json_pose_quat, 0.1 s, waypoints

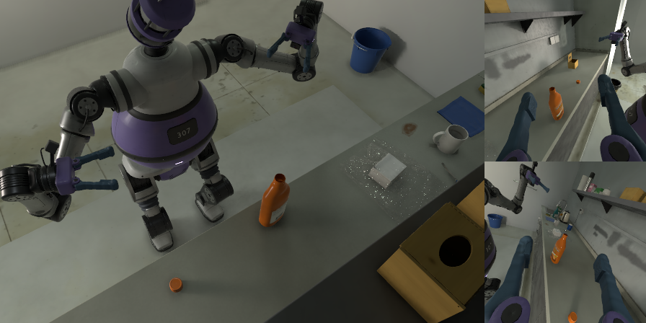R 376 -292 401, 29 96 -7, 95 -28 14, 100. L 334 288 459, 55 -82 -19, -81 -57 15, 100. Camera 969 -340 1168, -46 35 -81, 56 83 4
{"right": {"position": [0.376, -0.292, 0.401], "rotation": [0.369, -0.556, -0.475, -0.574], "gripper": 0.100}, "left": {"position": [0.334, 0.288, 0.459], "rotation": [0.341, 0.706, -0.311, 0.538], "gripper": 0.100}}

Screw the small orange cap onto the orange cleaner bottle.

{"right": {"position": [0.394, -0.290, 0.376], "rotation": [0.260, -0.617, -0.484, -0.563]}, "left": {"position": [0.368, 0.286, 0.409], "rotation": [0.363, 0.803, -0.236, 0.410]}}
